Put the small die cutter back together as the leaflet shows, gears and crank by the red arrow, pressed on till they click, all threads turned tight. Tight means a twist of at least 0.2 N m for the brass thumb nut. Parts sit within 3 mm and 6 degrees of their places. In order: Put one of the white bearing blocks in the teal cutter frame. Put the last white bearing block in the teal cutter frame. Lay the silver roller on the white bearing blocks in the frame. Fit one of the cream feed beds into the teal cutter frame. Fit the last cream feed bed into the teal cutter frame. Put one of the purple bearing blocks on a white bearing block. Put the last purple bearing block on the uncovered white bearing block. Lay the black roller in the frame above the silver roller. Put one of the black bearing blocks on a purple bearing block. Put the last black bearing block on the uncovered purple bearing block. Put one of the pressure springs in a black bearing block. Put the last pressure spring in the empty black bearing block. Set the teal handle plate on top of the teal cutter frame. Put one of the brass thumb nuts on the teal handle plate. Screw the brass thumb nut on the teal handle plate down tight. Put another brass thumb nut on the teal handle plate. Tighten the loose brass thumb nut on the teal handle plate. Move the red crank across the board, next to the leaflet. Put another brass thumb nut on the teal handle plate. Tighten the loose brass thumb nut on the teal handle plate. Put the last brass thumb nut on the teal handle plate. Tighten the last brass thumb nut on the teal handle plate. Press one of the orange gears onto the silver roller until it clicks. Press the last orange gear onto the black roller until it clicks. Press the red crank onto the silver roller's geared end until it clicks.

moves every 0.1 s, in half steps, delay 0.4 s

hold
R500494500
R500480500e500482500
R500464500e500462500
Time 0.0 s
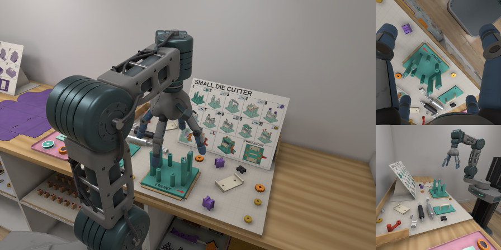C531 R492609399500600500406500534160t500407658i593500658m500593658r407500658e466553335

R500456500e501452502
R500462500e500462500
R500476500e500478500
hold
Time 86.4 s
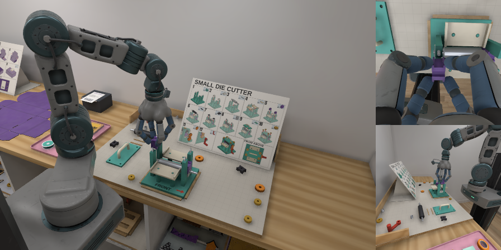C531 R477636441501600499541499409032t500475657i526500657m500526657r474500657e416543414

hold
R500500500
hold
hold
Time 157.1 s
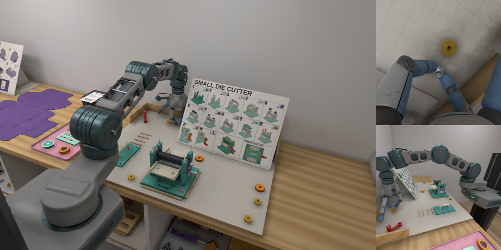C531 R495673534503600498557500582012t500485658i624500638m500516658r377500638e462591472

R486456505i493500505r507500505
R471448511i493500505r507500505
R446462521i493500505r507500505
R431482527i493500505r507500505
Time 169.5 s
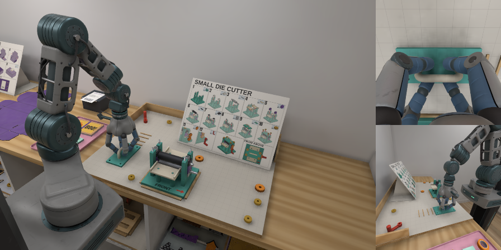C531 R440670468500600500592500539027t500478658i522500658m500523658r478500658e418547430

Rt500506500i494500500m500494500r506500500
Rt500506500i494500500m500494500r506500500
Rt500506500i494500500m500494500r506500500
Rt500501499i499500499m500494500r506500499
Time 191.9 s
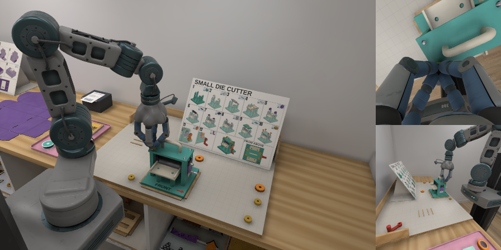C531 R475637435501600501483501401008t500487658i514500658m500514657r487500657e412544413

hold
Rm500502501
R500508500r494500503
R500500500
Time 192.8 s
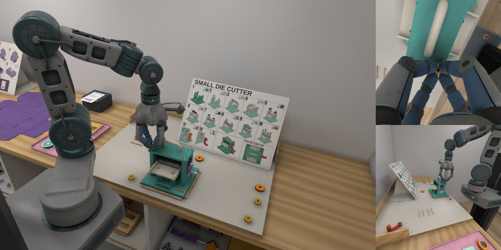C531 R475637435501600500426500432011t500484658i514500658m500515658r484500659e412544413

R500500500499376498500i501500500
R500500500500376500500
R500500500498376501500
R500500500498376501500e501498504
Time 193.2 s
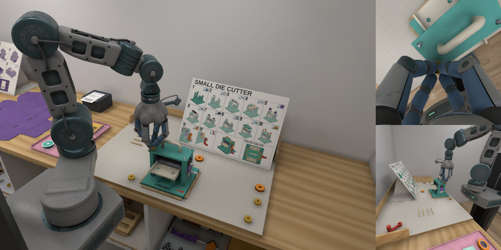C531 R475636435500600500483500401010t500485658i513500658m500514658r484500658e411544412

R500500500498376501500
R500500500500376500500
R503500500500376500500
R502502499498376501500
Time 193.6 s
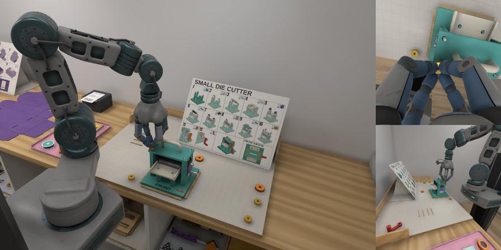C531 R475635435501600500566499425010t500486657i514500658m500514658r485500658e411544412

R497500500497376500500
R500500500498376501500
R500500500500376500500
R500500500500376500500
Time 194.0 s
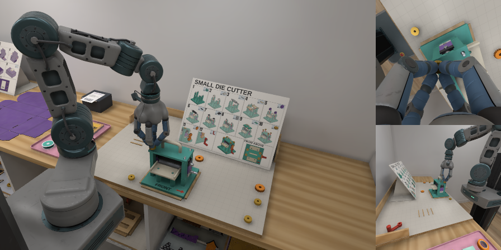C531 R475635435501600500600499505010t500486657i514500658m500514658r485500658e411544412

R500500500497376500500
R500500500497376500500
R503500500498376501500e501498502
R500500500500376500500
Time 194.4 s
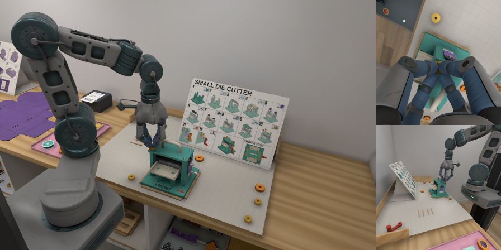C531 R474635435501600500558499581010t500486657i514500658m500514658r485500658e411544412

R500500500500376500500
R500500500499376498500
R500500500497376500500
R500502500497386500500
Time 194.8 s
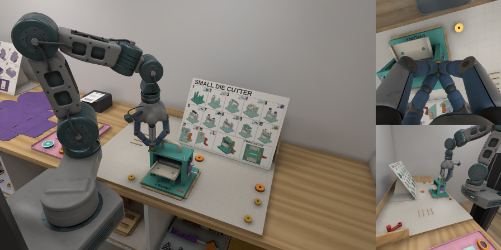C531 R475635435500600500473500596010t500486657i514500658m500514658r485500658e411545411

R500510500500426500500
R500516500500480500500
R500514500500544500500e504492512
R500508500500596500500e503492515
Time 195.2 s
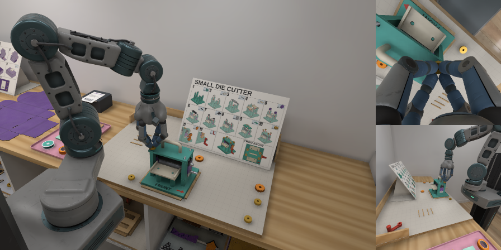C531 R474635435501600500413501549010t500486657i514500658m500514658r485500658e411545411

R500508500500622500500
R500508500501626502500r501500500
R500508500502626499500t500501500
R500508500500626500500
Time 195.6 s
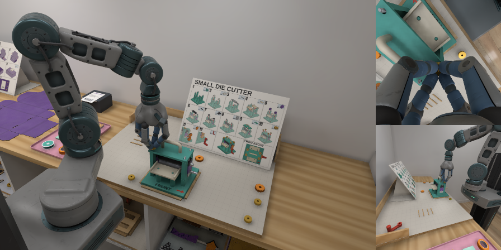C531 R475637435501600500408501539009t500486657i514500658m500514658r486500658e412545411

R500508500500628500500i499500500
R500510500501628502500
R499508498503626500500
R500508500503626500500
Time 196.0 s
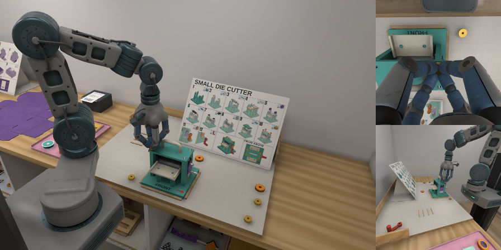C531 R475637435501600500472500596009t500486657i514500658m500514658r486500658e412544412

R500510500501626502500
R500510500501626502500
R500510500500628500500
R499510498500628500500
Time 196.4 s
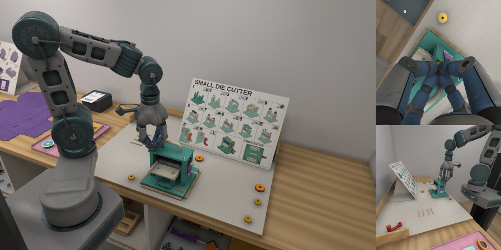C531 R474637435501600500558499582009t500486657i514500658m500514658r486500658e411544412

R499510498501626502500m500499499
R499510498503626500500
R499510498501626502500
R499510498500626500500m500499500
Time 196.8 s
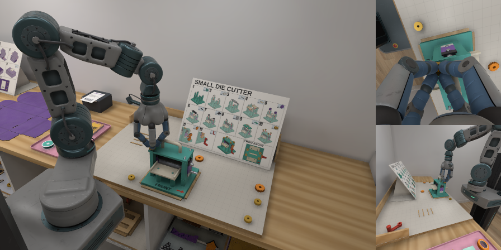C531 R475637435501600500600499505009t500486657i514500658m500514658r486500658e412544412

R500510500500628500500
R499510498500628500500i499500499r501500499
R499510498503626500500
R500510500502626499500
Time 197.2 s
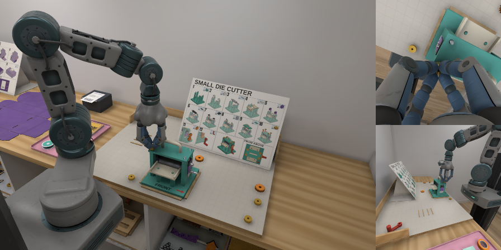C531 R475637435501600500567500426008t500486657i514500658m500514657r486500658e412544413

R500510500500626500500r501500500
R500510500501618502500
R500510500501578502500m500500501
hold
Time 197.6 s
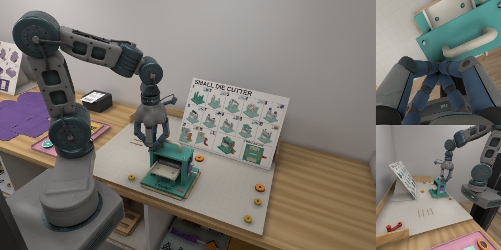C531 R475637435501600500484501401008t500486657i514500657m500513657r486500657e412544413

Ri499500500
hold
Rm500501501
R500504500
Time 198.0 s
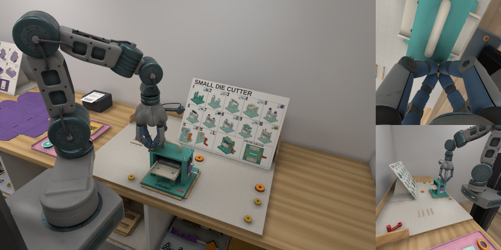C531 R475637435501600500427501432008t500486658i514500657m500513657r486500657e412544413

R500496500
R500492500500476500500
R500492500499428498500i501500500m500501500
R500496500499392498500
R500500500498378501500m500500499r499500500
R500500500498376501500
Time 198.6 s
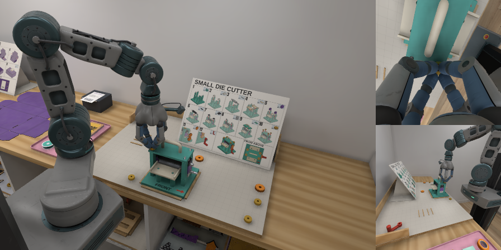C531 R475637435500600500427500431008t500487657i513500657m500514658r487500657e412544413

R500500500498376501500
R499500498500376500500t500499500
R500500497500376500500
R502500499500376500500e501496504
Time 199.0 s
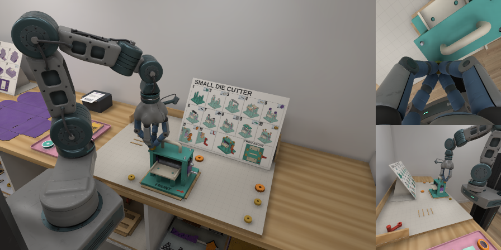C531 R475636435501600500495500400008t500487657i514500657m500514657r487500657e411544412

R500502500498376501500
R498502501497376500500
R501500502497376500500
R500500500498376501500
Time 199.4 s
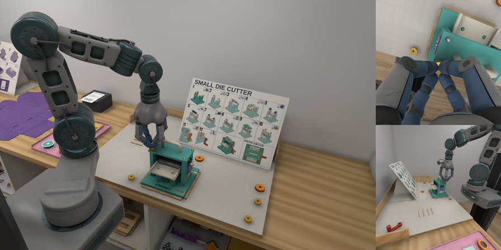C531 R475636435501600500575499433009t500486657i514500657m500514657r486500657e411544412

R500500500498376501500
R500500500500376500500
R502500499500378500500
R500500500498376501500
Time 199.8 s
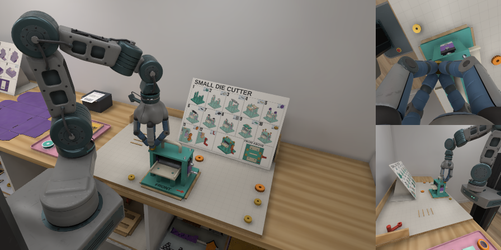C531 R475636435501600500599499517009t500486657i514500657m500514657r486500657e411544412

R500500500497376500500
R500500500500376500500
R500500500500376500500e501498504
R500500500497376500500
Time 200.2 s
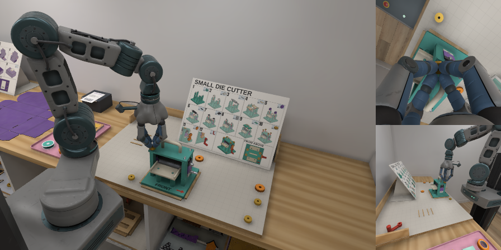C531 R474636435501600500549499587009t500486657i514500657m500514657r486500657e411544412

R498500501497376500500
R500500500500376500500
R502500499500376500500
R500506500499404498500
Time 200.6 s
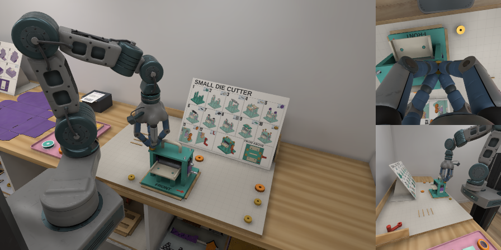C531 R475636435500600500462500593009t500486657i514500657m500514657r486500657e411544412

R500514500499452498500
R500516500500512500500
R500510500500572500500
R500508500501612502500
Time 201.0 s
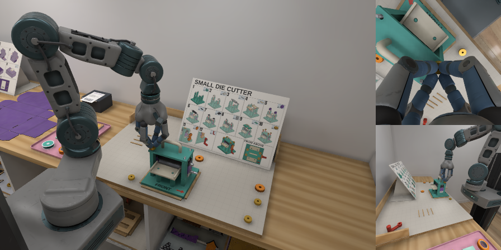C531 R474636435501600500405501530009t500486657i514500657m500514657r486500657e411544411

R500508500501626502500
R500508500501628502500t500503499i495500498m500495498r505500498
R500508500500626500500t500506497i491500495m500490495r509500495
R500510500500626500500i490500495r509500495
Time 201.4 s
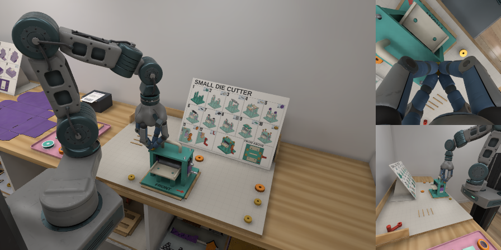C531 R474637435501600500413501549009t500486657i514500657m500514657r486500657e412544411

R500508500501626502500i493500496r507500496
R500508500501628502500i492500496r508500496
R500508500501628502500
R500508500502626499500t500505498i491500496m500491496r509500496
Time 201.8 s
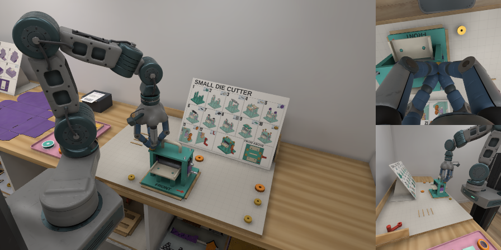C531 R475637435501600500483501599005t500488656i512500656m500512656r488500656e412544412

R500508500502626499500
R500508500501626502500
R500510500501626502500i492500496r508500496
R500510500501626502500t500504498i493500496m500493496r507500496
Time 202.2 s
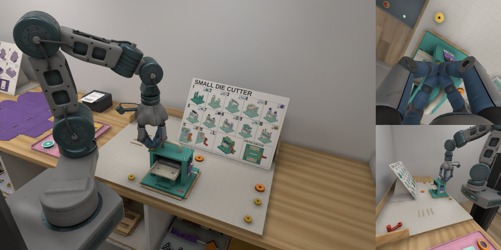C531 R475637435501600500567500574005t500488656i512500656m500512656r488500656e412544412

R499510498502628499500t500503499i494500497m500494497r506500497
R500510500502628499500i495500497r505500497
R500510500500626500500
R500510500501626502500t500502499m500495498r505500498
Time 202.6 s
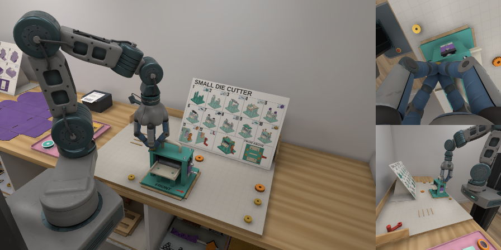C531 R475637435501600500600499495005t500488656i512500656m500512656r488500656e412544412

R499510498503626500500
R499510498502626499500m500494497
R500510500500628500500
R500510500500628500500t500503498i494500497r506500497
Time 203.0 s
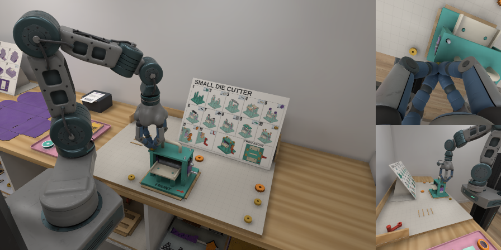C531 R475637435501600500558499419005t500488656i512500656m500512656r488500656e412543413

R500510500500626500500
R500508500500600500500i493500497m500493497r507500497
R499508498500552500500t500505498i491500496m500491496r509500496
R499508498500516500500t500506497i490500495m500490495r510500495
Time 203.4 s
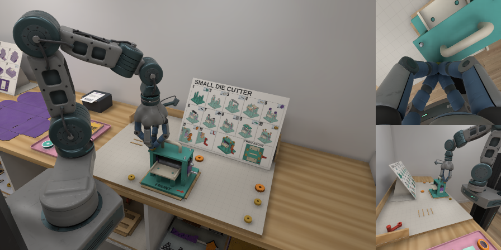C531 R475637435501600500473500404005t500488656i512500656m500512656r488500656e412543413

R499508498500504500500
Ri491500495r509500495
Rt500505498m500491496
Ri492500496m500492496r508500496
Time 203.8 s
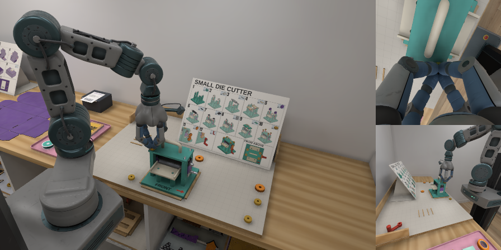C531 R475637435501600500426501432005t500488656i512500656m500512656r488500656e412543413

R500500500
R499492498500494500500t500504498
R499490498500452500500i493500497m500493497r507500497
R500492500500406500500t500503498i494500497m500494497r506500497
R501498502498382501500t500498502i503500502m500503502r497500502
R500500500498376501500
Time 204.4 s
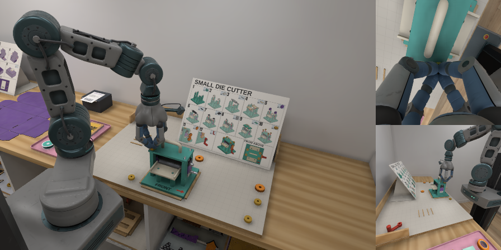C531 R475637435501600500426500433005t500488656i512500656m500512656r488500656e412543413

R500500500500376500500t500498501m500502501
R500500500500376500500
R502500499499376498500
R500500500498376501500
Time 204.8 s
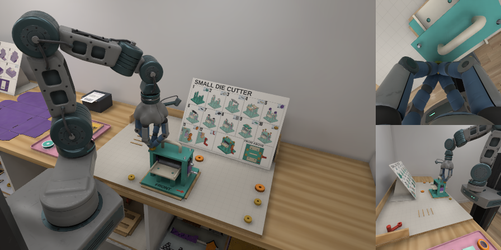C531 R475636435501600500483500401006t500487657i512500657m500513657r488500657e411544412

R500500500498376501500e502498506
R502500499498376501500
R499500498500376500500
R500500500500376500500
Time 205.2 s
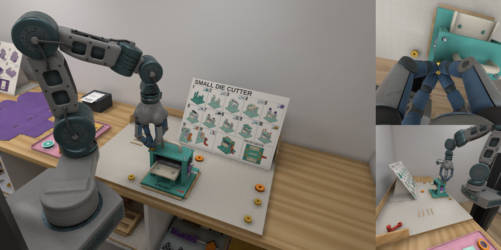C531 R474636435501600500567499425009t500486657i514500658m500514657r486500658e411544412

R501502502499376498500
R500500500497376500500
R500500500498376501500
R502500499498376501500
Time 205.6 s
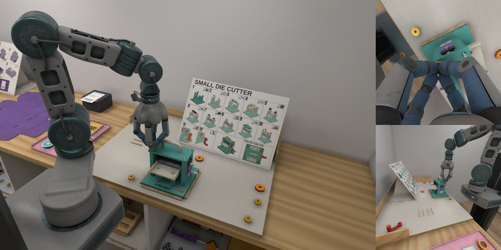C531 R474636435501600500600499505009t500486657i514500658m500514657r486500658e411544413

R500500500500376500500
R500500500499376498500
R500500500497376500500
R500500500497376500500
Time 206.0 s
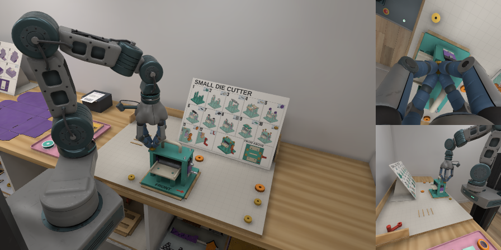C531 R475636435500600500558500581009t500486657i514500658m500514657r486500658e411544412

R500500500498376501500e501498502
R500500500498376501500
R500500500500376500500
R500502500500384500500
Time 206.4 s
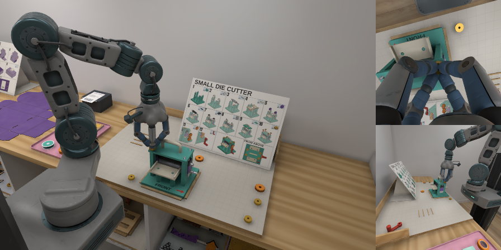C531 R475636435501600500473501596009t500486657i514500658m500514657r486500658e411544412

R500510500500426500500
R500516500500480500500
R500514500500546500500
R500510500500596500500
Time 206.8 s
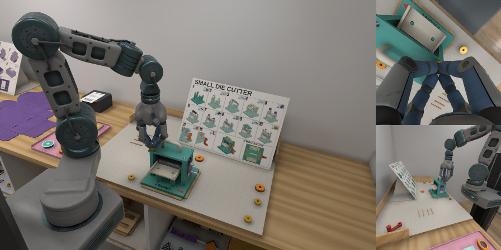C531 R475636435501600500408500539009t500486657i514500658m500514657r486500658e411544412

R500510500500622500500
R500510500500626500500
R500510500500626500500
R502510499501628502500
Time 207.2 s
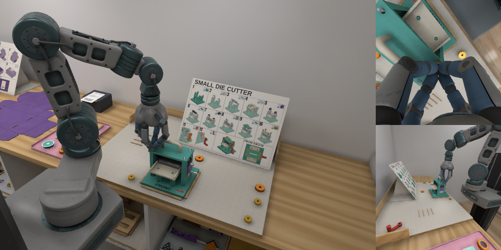C531 R474637435501600500408501540008t500486657i513500657m500514657r487500657e412544412

R500510497501628502500
R499510498501626502500i501500500
R499510498500626500500
R499510498500628500500t500500501r499500501
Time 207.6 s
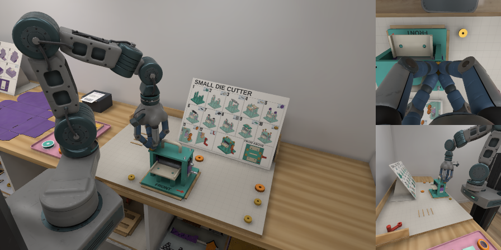C531 R474637435501600500472501596008t500486657i513500657m500514657r487500657e412544412

R499510498501628502500m500501501
R499510498503626500500
R500512500503626500500r498500501
R500512500501626502500
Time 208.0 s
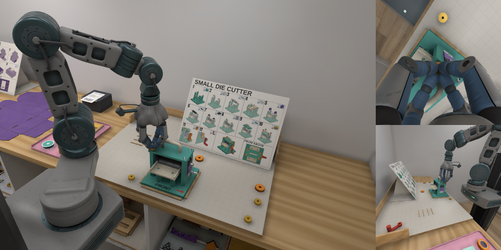C531 R475637435501600500558499582008t500486657i514500657m500514657r487500657e412544412

R500512500501626502500i500500501
R500512500500628500500
R500512500502628499500
R500512500502626499500
